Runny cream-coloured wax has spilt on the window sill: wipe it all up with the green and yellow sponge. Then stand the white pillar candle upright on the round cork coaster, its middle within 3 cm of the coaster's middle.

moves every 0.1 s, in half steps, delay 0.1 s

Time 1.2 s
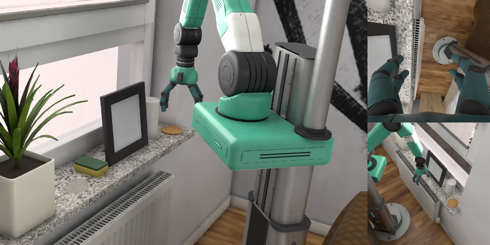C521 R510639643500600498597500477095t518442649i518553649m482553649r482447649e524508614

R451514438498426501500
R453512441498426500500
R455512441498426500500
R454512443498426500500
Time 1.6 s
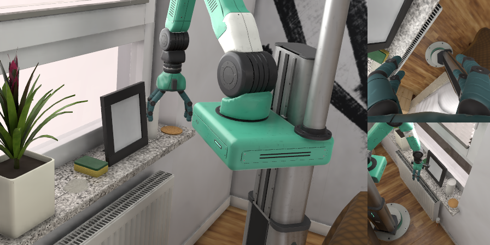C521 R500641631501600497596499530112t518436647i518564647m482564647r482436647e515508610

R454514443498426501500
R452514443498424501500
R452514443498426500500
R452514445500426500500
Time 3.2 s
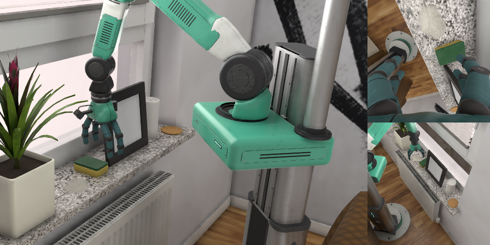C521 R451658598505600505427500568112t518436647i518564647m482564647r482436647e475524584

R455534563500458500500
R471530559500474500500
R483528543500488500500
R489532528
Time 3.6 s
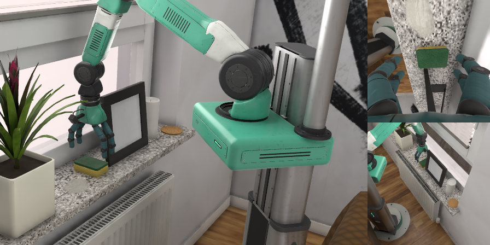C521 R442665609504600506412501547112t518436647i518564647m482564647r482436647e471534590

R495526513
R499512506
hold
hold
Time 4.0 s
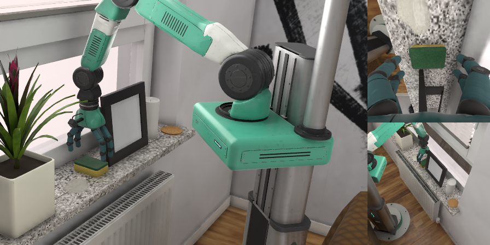C521 R441669612504600506411501546112t518436647i518564647m482564647r482436647e470539593

hold
R502518500
R504534501502498500500
R504544501
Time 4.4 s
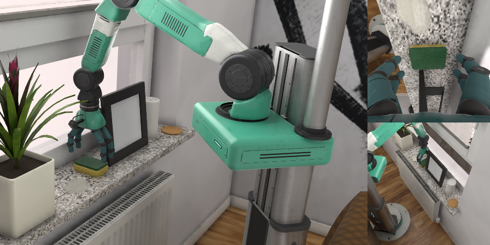C521 R442671612504600506411500546112t518436647i518564647m482564647r482436647e470540594

R504542501
R502536500
R502528500
R500516500
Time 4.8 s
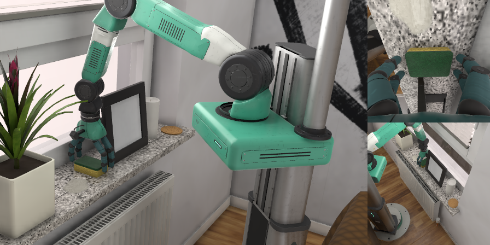C521 R442679613503600507411500545112t518436647i518564647m482564647r482436647e467546595

hold
hold
hold
Rt500513500i500488500m500488500r500512500
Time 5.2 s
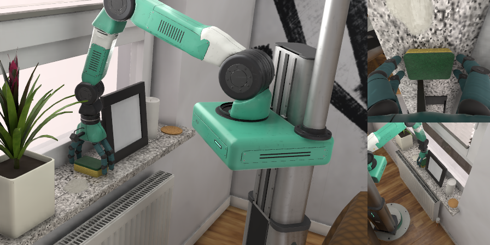C521 R442680612503600507411500545112t518436647i518564647m482564647r482436647e467548595

hold
Ri500489500m500489500r500511500
Rt500500501i500498501m500498501r500502501
Rt500501501i500496501m500496501r500504501
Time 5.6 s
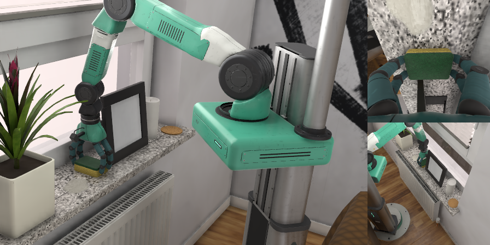C521 R442680612503600507411500545090t518447647i518554647m482553647r482447647e467548595

Rt500502501i500495501m500496501
Rt500504500m500495500r500505500
Rt500504500i500495500m500494500r500505500
Rt500504500i500495500r500505500
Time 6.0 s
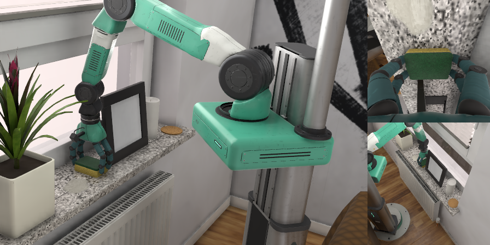C521 R442680612503600507411500545088t518448647i518552648m482551647r482448647e467548595

Rt500504500i500494500m500495500r500506500
Rt500505500i500494500m500495500
R499502498m500494500r500506500
R496504484500510500500t500504500i500495500
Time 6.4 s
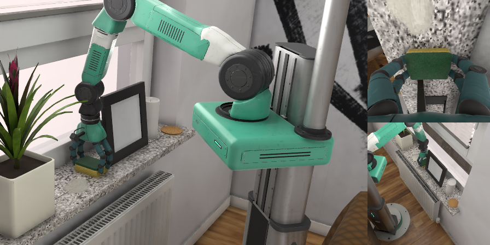C521 R442680612503600507411500545083t518451647i518549647m482549647r482451647e467548595

R494508468500520500500i500496500m500496500r500503500
R487508452500530500500i500497500m500498500
R481504446500534500500t500502500i500498500r500502500
R473502444500538500500i500499500m500498500r500501500
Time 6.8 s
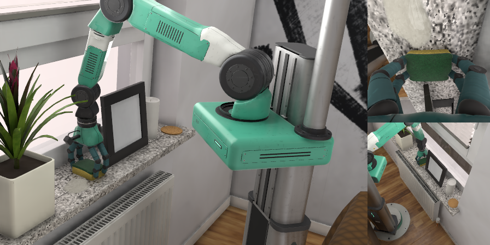C521 R441681606504600506419500558081t518452647i518549647m482549647r482451647e465549591

R470502445498540500500t500501500m500499500
R471502450498540500500i500499500r500501500
R472502456500540502500r500501500
R475502461500542502500
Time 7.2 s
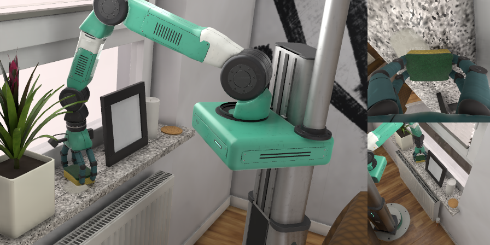C521 R435681595506600504438500578083t518451647i518550647m482550647r482450647e461550584

R478502466500542500500t500501500m500498500r500501500
R483502469500540500500i500498500
R487502470500540500500
R493502471500540500500i500498500
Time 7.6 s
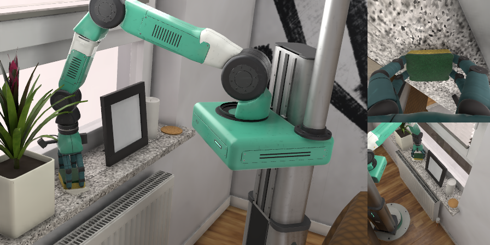C521 R431681588507600503463500593084t518451647i518551647m482551647r482450647e459551578

R499502471500538500500
R511502472500532500500
R521500472500524500500
R529500482500504500500
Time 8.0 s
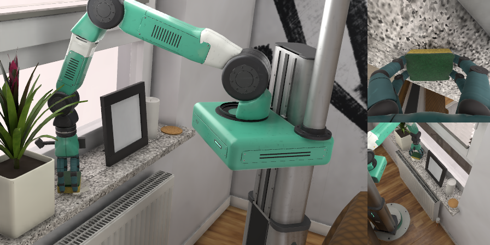C521 R432681582507600501487500599085t518451647i518552647m482551647r482450647e459550575

R532502498498482500500
R530502512498468500500
R526502521500462500500
R520502528500460500500m500498500
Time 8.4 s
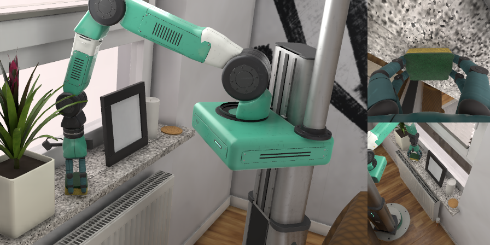C521 R438681582507600501475500597085t518450647i518551646m482551646r482449647e459548575

R517502533500458500500
R515502539500458500500
R512500542500458500500
R509500548500460500500
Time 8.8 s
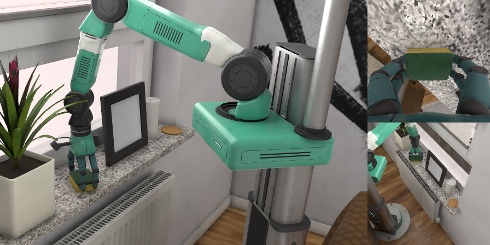C521 R441681589506600503448500585085t518450647i518551646m482551646r482449647e461547579

R508502551500460500500
R506502557502460500500
R503502561502460500500
R501502562500462500500
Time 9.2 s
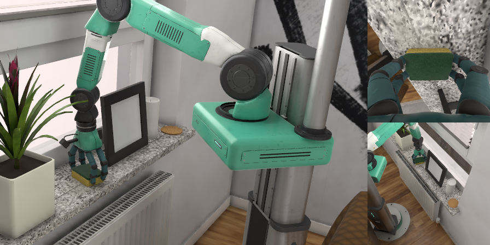C521 R442681600504600505426500567085t518450647i518551646m482551646r482449647e463547586

R502500560500466500500
R498496549500472500500
R499494539502476500500
R497496522
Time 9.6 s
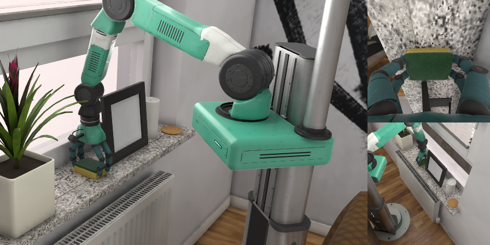C521 R443681610503600505413500549085t518450647i518551646m482551646r482449647e466548594

hold
R500500500500500500500
R500500500
hold
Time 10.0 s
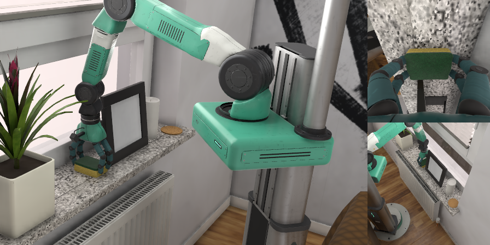C521 R442680612503600506411500545085t518450647i518551646m482551646r482449647e467548595

hold
Rt500501500i500499500m500499500r500501500
Rt500495500i500504500m500504500r500496500
Rt500490500i500509500m500509500r500491500
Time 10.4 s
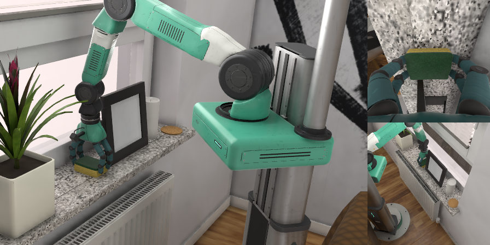C521 R442680612503600506411500545086t518450647i518552646m482551646r482449646e467548595

Rt500490500i500509500m500510500r500490500
Rt500493500
Rm500503500
hold
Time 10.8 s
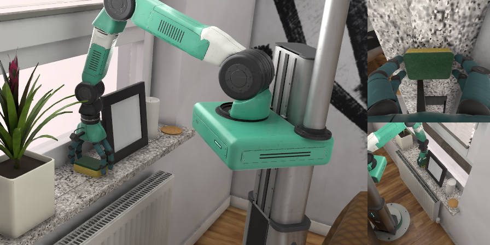C521 R442680612503600506411500545106t518439647i518561647m482561646r482439647e467548595

hold
hold
hold
R500486498
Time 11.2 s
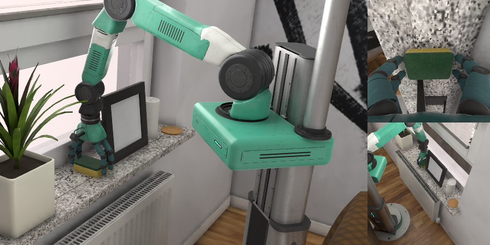C521 R442680612503600506411500545107t518438647i518561647m482562646r482438647e467548595

R501462496
R503432488500498500500
R506410477502496500500
R508394475502494500500
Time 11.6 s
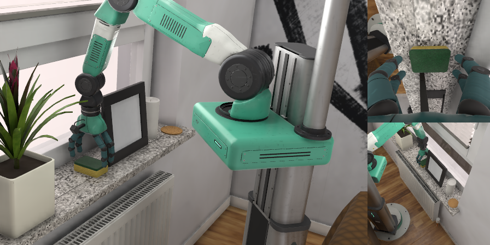C521 R443671611503600506411500545107t518438647i518561647m482562646r482438647e469542594

R509388482502492500500
R510388500503490503500
R515392524503490503500
R520406550504488501500
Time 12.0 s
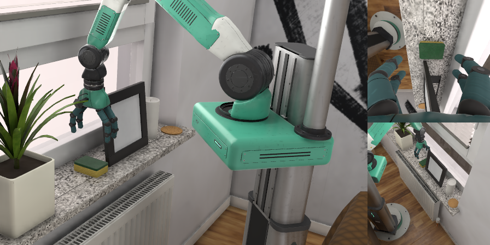C521 R445648609500600509408497539107t518438647i518561647m482562646r482438647e478523587

R523420572504488501500
R528436587505486503500
R531450598505486503500
R534464603505486503500
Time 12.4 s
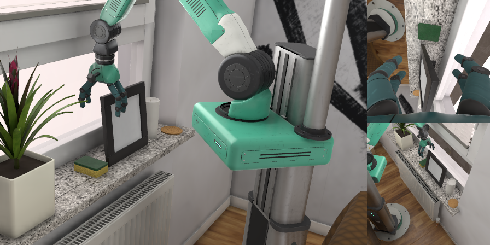C521 R450633624497599512405494530107t518438647i518561647m482562646r482438647e490512590

R536474606505486503500
R539482609505486505500
R541490607505486505500
R543498608505486503500
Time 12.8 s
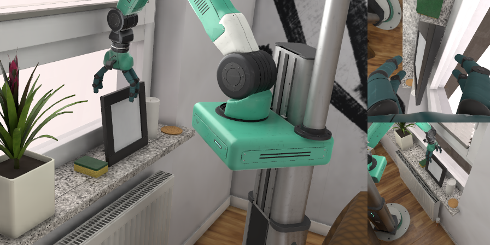C521 R457628646493599514403490521107t518438647i518561647m482562646r482438647e499511600

R546504606505486503500
R548508607505486503500
R550514605505486505500
R551518603505488505500
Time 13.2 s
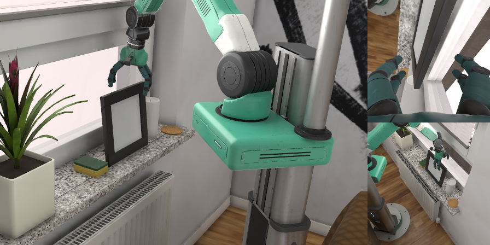C521 R466628668489598516401487510107t518438647i518561647m482562646r482438647e505515611

R552522599503490503500
R552526597503490503500
R551532595503492503500
R545536577503494503500
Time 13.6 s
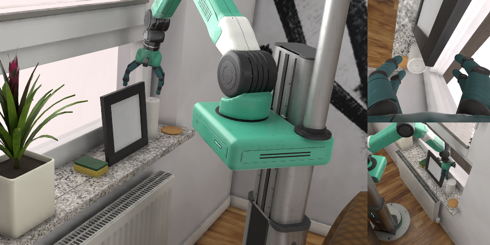C521 R476633688484597517401484503107t518438647i518561647m482562646r482438647e512523624

R531536551
R516528527
hold
hold
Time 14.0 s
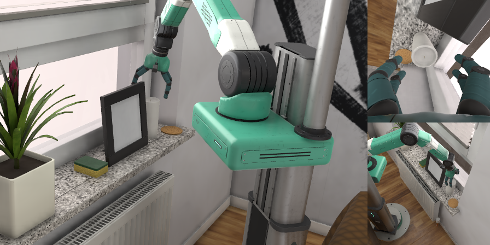C521 R482640698483597518401483501107t518438647i518561647m482562646r482438647e516532632

hold
R500500500
R500504500t500506500i500495500m500495500r500505500
R500526500
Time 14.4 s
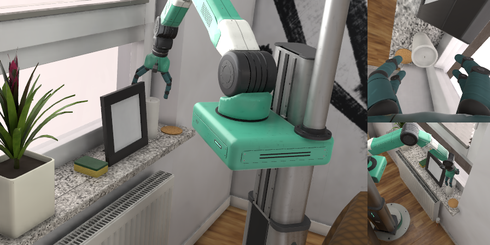C521 R482640698483597518401483501107t518438647i518561647m482562646r482438647e516532632

R500550500i500495500m500495500r500505500
R500572500i500495500m500495500r500505500
R500574500i500495500m500495500r500505500
R500562500t500501500
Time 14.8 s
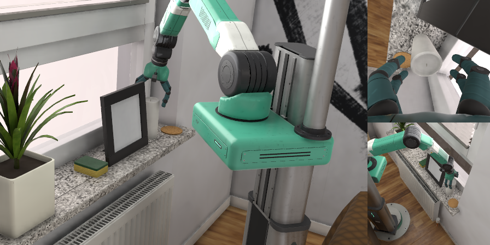C521 R482650698483597518401483501095t518444647i518555646m482555646r482445646e515537635

R500540500t500503499
R500522500t500502499
Rt500503500i500493500m500493500r500507500
Rt500499500i500499500m500499500r500501500
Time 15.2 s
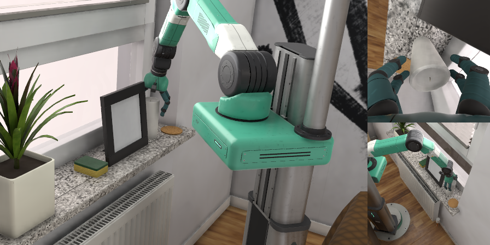C521 R482658698483597518401483501089t518447646i518552646m482552646r482448646e514543637

Rt500501500i500501500m500501500r500499500
hold
Rt500512500i500488500m500488500r500512500
Rt500513500i500488500m500488500r500512500
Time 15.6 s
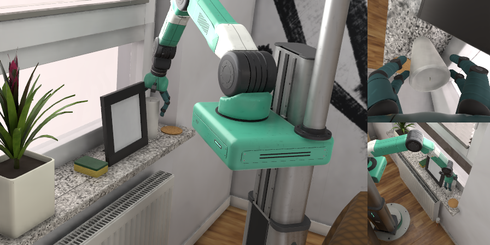C521 R482658698483597518401483501083t518450646i518549647m482549647r482451647e514544637

Ri500488500m500488500r500512500
Rt500506500i500488500m500488500r500512500
Rt500492500i500488500m500488500r500507500
Rt500502500i500495500m500495500
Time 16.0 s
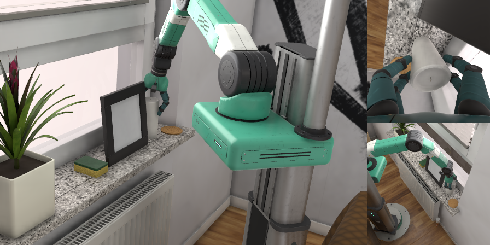C521 R482658698483597518401483501060t518459647i518536647m482536647r482462647e514544637

Rt500514498i500484496m500483496r500519496
Rt500526495i500472491m500471491r500533491
Rt500525494i500467488m500467488r500537488
Rt500523495m500467489r500535489
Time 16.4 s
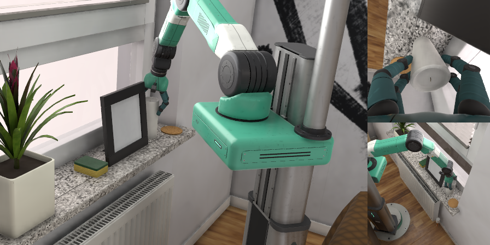C521 R482658698483597518401483501054t519462646i518532646m482533646r482464646e514544637

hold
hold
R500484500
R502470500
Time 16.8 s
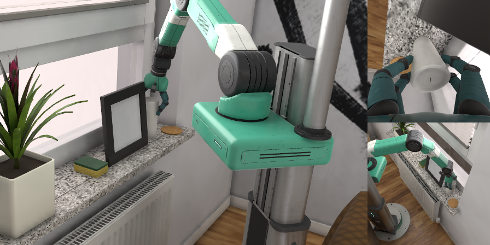C521 R482658698483597518401483501053t519463646i518532646m482532646r482465646e514544637

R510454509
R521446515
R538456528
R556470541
